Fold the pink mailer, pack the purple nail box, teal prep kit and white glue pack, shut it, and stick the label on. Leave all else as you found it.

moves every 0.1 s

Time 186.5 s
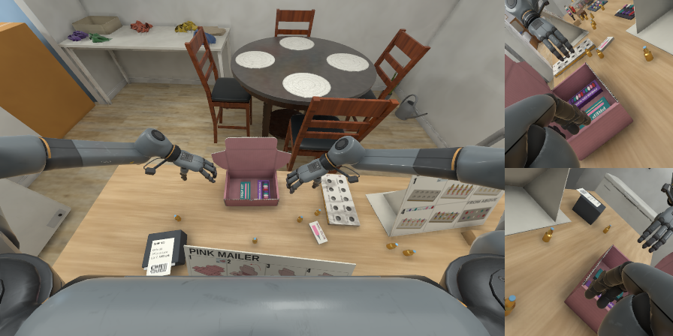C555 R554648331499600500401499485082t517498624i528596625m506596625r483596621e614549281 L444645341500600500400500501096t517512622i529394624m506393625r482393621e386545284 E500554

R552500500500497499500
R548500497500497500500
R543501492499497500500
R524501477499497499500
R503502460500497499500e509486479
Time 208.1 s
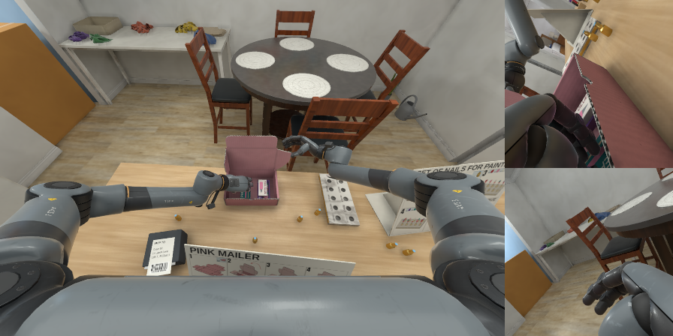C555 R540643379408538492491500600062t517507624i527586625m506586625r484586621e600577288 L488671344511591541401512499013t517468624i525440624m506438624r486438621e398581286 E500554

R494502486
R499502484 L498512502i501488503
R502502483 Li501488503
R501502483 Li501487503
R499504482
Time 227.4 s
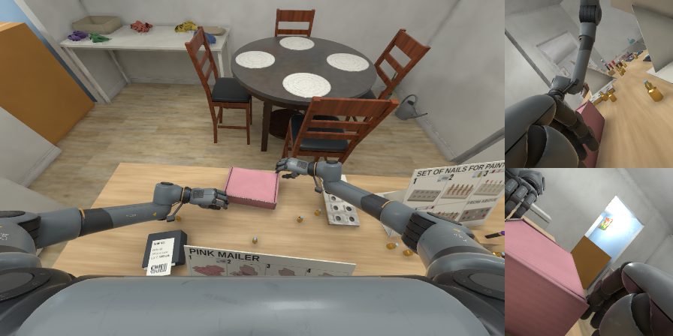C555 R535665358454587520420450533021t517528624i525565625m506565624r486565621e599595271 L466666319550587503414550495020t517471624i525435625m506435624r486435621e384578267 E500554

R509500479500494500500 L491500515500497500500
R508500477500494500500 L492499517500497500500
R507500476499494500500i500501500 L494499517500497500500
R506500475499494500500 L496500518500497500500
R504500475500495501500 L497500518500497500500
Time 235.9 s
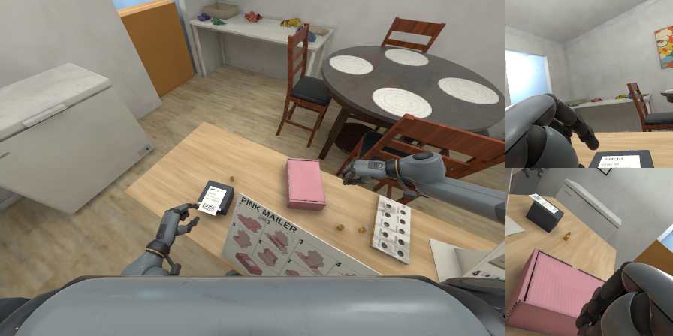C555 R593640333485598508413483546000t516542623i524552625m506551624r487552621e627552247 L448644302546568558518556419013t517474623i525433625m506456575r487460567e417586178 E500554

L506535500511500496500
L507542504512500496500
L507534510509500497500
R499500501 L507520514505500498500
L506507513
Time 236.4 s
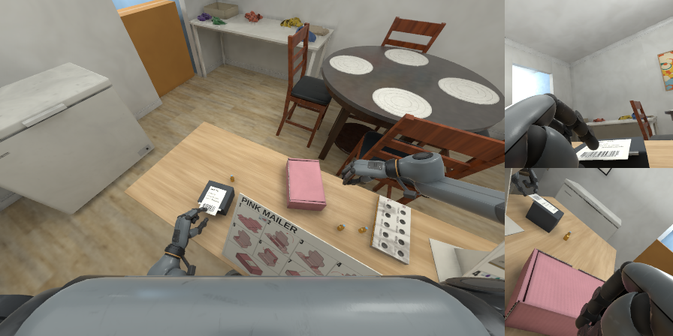C555 R593640333485598508413483546000t516542623i524552625m506551624r487552621e627552247 L452660307550555567521567429013t517474623i525433625m506456575r487460567e413597190 E500554

L505501511
L504500511
L502500509
hold
hold
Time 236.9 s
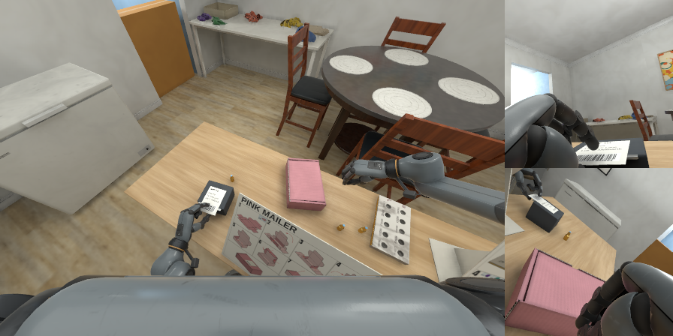C555 R593640333485598508413483546000t516542623i524552625m506551624r487552621e627553247 L454660311549555567521567429013t517474623i525433625m506456575r487460567e415601193 E500554

hold
hold
hold
R500500500 Lt500497500i500504500
Lt500495500i499505500
Li499506500
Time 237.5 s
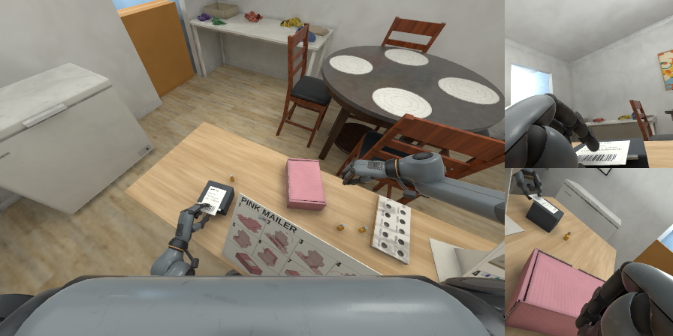C555 R593640333485598508413483546000t516542623i524552625m506551624r487552621e627553247 L454660311549555567521567429009t517472623i525436625m506456575r487460567e415600193 E500554

Lt500496500i499506500
Lt500497500i499506500
Lt500497500i499506499
Lt500496500i499506499
Lt500496500i499505500
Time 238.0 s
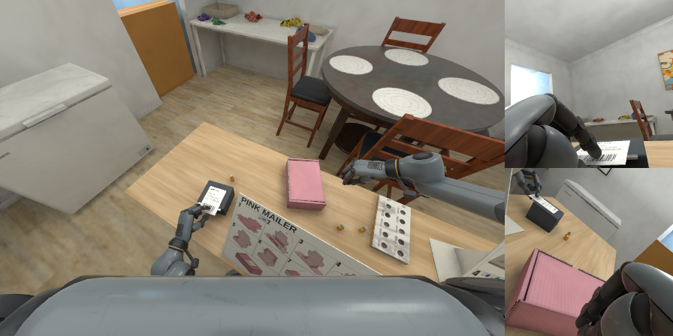C555 R593640333485598508413483546000t516542623i524552625m506551624r487552621e627553247 L454660311549555567521567429000t517467623i524445625m506456575r487460567e414600193 E500554

Lt500496500i500504500
Lt500495500i500499500
R500500500 Lt500496500
Rt501503499 Lt501495498i500507497m500500499r500500499
Lt501491496i499514495m500500497r500500497
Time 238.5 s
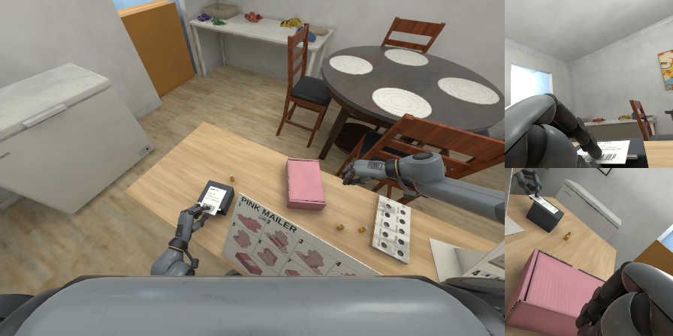C555 R593640333484598508413482546000t516542623i524552625m506551624r487552621e627553247 L454660311549555567521567429000t517464624i524445625m506456575r487460567e414600193 E500554

Lt501488496i498517494
L500501501t501489497i499513495m500500497r500500497
Lt501488496i499513494m500500497r500500497
Lm500500497r500500497
Lm500500497r500500497
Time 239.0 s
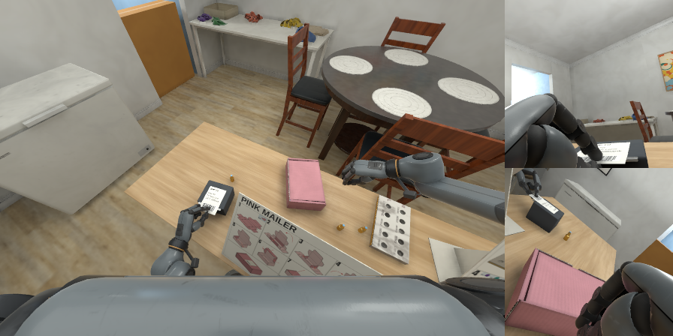C555 R593640333485598508413482546000t516542623i524552625m506551624r487552621e626553247 L454659311549555567521567429000t517462623i524448625m506456570r487460562e414601193 E500554

Li499513495m500500497r500500497
L500501500m500500497
L500496501m500500497r500499497
L500491501
L500487502m500499498
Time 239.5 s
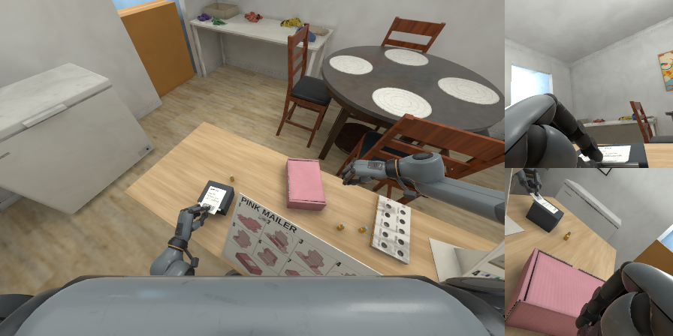C555 R593640333484598508413483546000t516542623i524552625m506551624r487552621e627553247 L454657311549555567521567429000t516461622i524450624m506456565r487459558e415600192 E500554

L500483501m500499498r500499499
L500473500t501492498i499509496
L500464500t501496499i499505498r500499499
L500460501t502498500i500503499m500500501r500499500
L501461502r500500501
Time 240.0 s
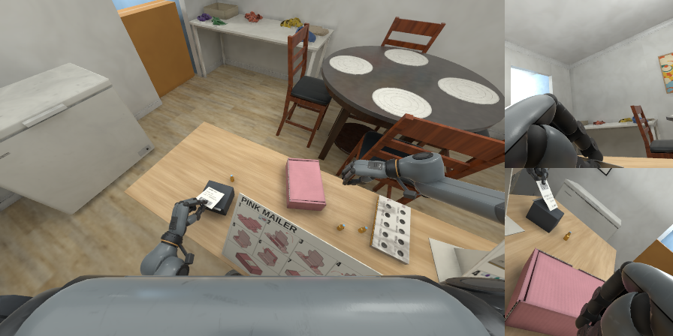C555 R593640333485598508413483546000t516542623i524552625m506551624r487552621e627553247 L454642312549556567521567429000t516461623i524451624m506455564r486457556e417595186 E500554

L502461502m500501502r500500502
L502464504501502500500
L508477513501509500500
L514490523500516500500i500505498
L516497528500519500500i500504498
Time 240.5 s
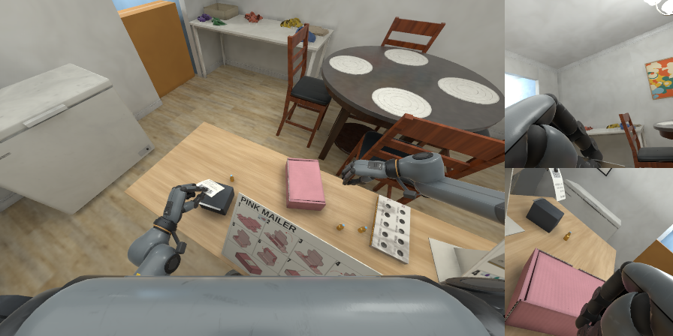C555 R593640333484598508413482546000t516542623i524552625m506551624r487552621e626553248 L458627318557555561512567427000t516461623i524451624m506456565r487457558e410595190 E500554

R499500501 L516498528500519500500t502496499i500505498
L517497527500519500500t502495498i500506497m500499499r500500499
L517497526500518500500t502493498i500508497
L517497527500518500500t502492497i499509496m500499498
L516497527499519500500t502491497i499510496m500500499r500500499
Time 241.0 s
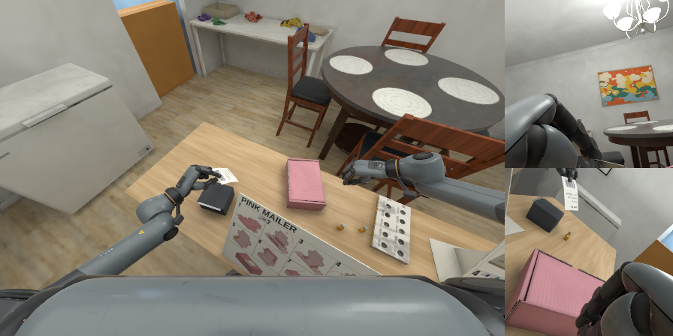C555 R593640333485598508413483546000t516542623i524552625m506551624r487552621e626552247 L468626332575555537487567427000t516461623i524451624m506455564r486457557e385590226 E500554

L515497528499519500500i499511495
R499500501 L514498528500518500500t502491497
L516497528500518500500t503490497
L515497525500517500500
L509498514500510501500
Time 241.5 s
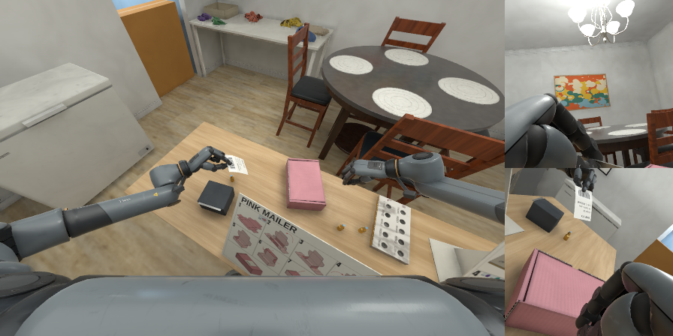C555 R593640333485598508413483546000t516542623i524552625m506551624r487552621e627552247 L476624346583555511463567436000t516460622i524451624m506455564r486457557e381576263 E500554

hold
L501499498500501500500t503492497i499509496
L500499499t503496499i500505498
R500500500 L500500500t503498500i500503499
R501502499 L506501501m500500501r500500501
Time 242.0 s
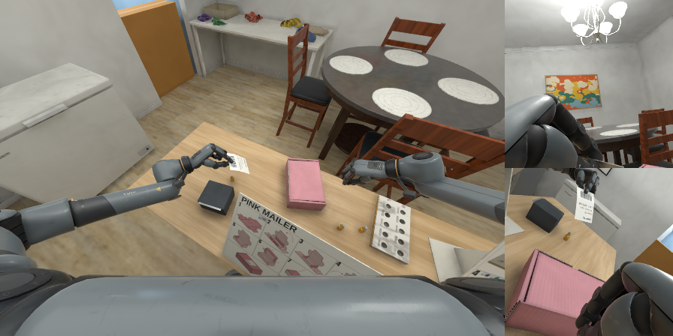C555 R593640333485598508413483546000t516542623i524552625m506551624r487552621e627553247 L477624347583556508461567437000t516461623i524451624m506455564r486457557e382575266 E500554

R503507494 L526502501498503500500t502497499
R504511490500501500500 L545503500496506501500m500501502
R503508492 L553504500496507502500i500505498r500500501
R501503497 L554505501497507501500t502495498i500506497m500500499
L552505501496506501500t502493498i500507497r500500499
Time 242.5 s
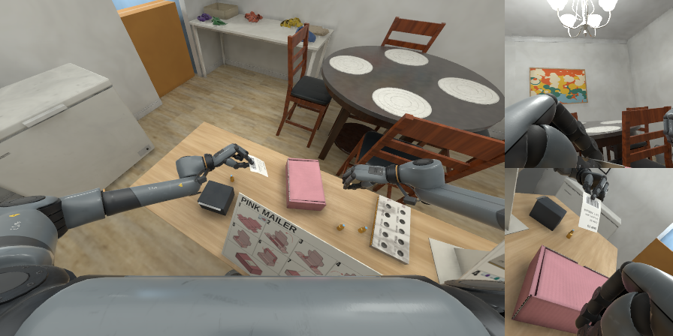C555 R594644330485598508413482547000t516542623i524552625m506551624r487552621e627553245 L499626347582556496454563438000t516461623i524451624m506456565r487457558e392581277 E500554

L552504501496506502500t502492498i499508497
L552504501496506502500t502491497i499510496
R499500500 L553504500496507501500t503490497i499511495
R500500500 L554504500497507501500
L554505501497506501500i499511495m500500499
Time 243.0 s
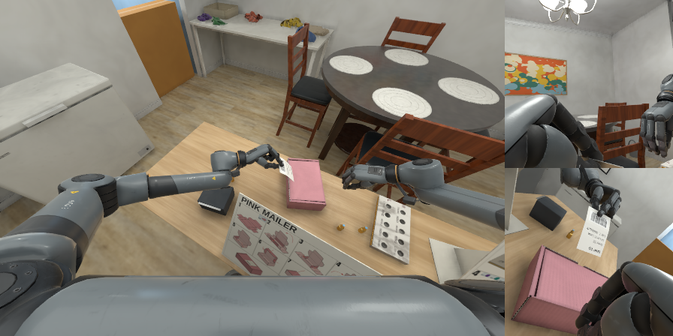C555 R594644330485598508413483547000t516542623i524552625m506551624r487552621e627553245 L528629346580557482445558440000t516461623i524451624m506455564r486457557e411584293 E500554

L553508500496506502500
R497501501 L551511499496506502500
R483505508 L551514498496507501500
R470510515 L544518497497506501500
R464512518 L526520499
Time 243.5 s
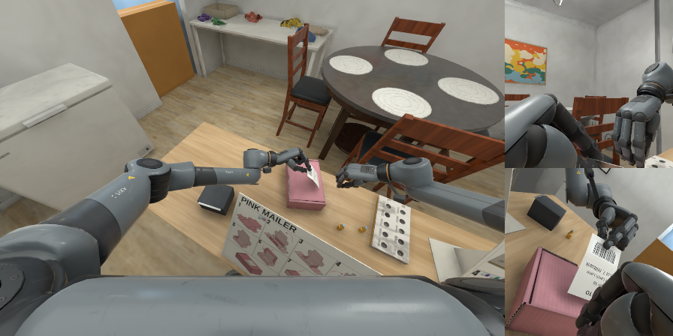C555 R587646333484598508413482547000t516542623i524552625m506551624r487552621e626557249 L556635345575557467436552444000t516460623i524451624m506455563r486457557e439584302 E500554

R463512518 L506521500
R462510517 L492518501t503492497i499509496
R465509515 L486517501t503496499i500505498e500503498
R479511509 L483518502t503497499i500504499m500500501e499503498
R494513503 L482519502m500500502r500500501
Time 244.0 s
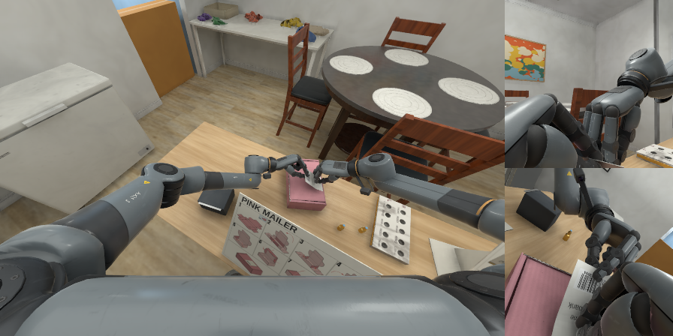C555 R571652342485599508413483547000t516542623i524552625m506551624r487552621e623566257 L553646345575557468436552444000t516461623i524451624m506455563r486457557e444587300 E500554

R502513499 L484520501t502497499
R502511499 L487517500t502496499
R500506499t500503499 L492510500
Rt500508497i500494498m500498499 Lt503494498
Rt502518492i499488495m500494497 Lt503495499
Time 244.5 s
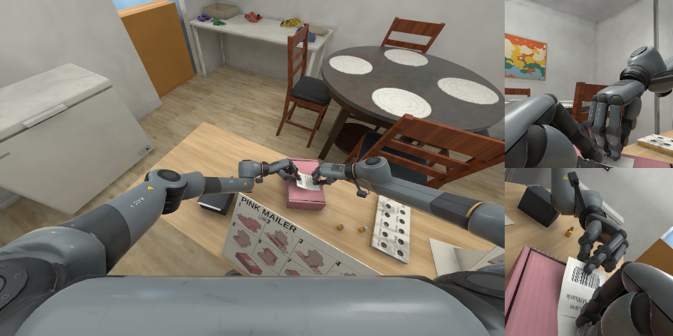C555 R571656342485598508413482547000t516543622i524553625m506552624r487552621e621569258 L548653346575557467436552444000t516462623i524451624m506455565r486457558e445590298 E500554

R500504500t504527486i499482492m500491496 Lt503494498i500505498
Ri499483492 L499500501t503495499i500504499
Lt502495499
Ri499483492m500492496 Lt502496499m500500501
R499504500 Lr500501501
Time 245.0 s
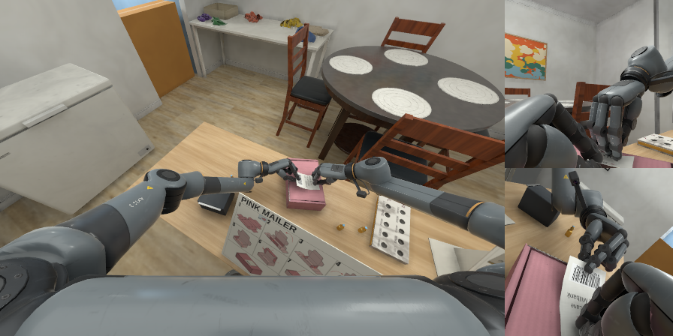C555 R571656342485598509413482547000t515546621i524552625m506551624r487552621e621569258 L547653346575558468436552444000t516462623i524451624m506455565r486457558e444590298 E500554

hold
R500505500i499482492
Rt505525488
hold
Lt503494498i500505498
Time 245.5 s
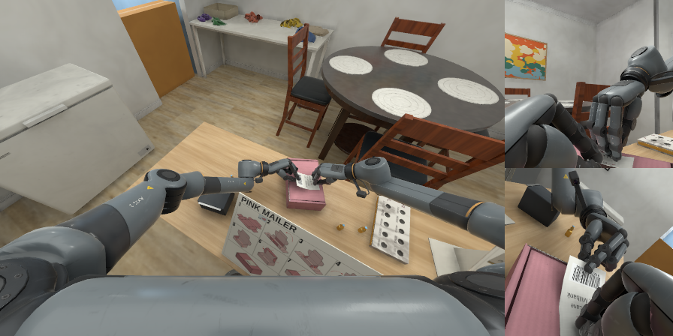C555 R571656342485598509413482547000t516547621i524552625m506551624r487552621e621569258 L547653346575558468436552444000t516462623i524451624m506455566r487458559e445590299 E500554

L500500501t503492498i499506498m500500499r500499499
Rt505523488 Lt503491497i499507497m500500498
Rt505522489i499482492m500493496 L499500501t502496499i500503499m500500499
Rt505523489 L498499501t500501500i500501500m500500501r500501501
Lt500502500i500499500
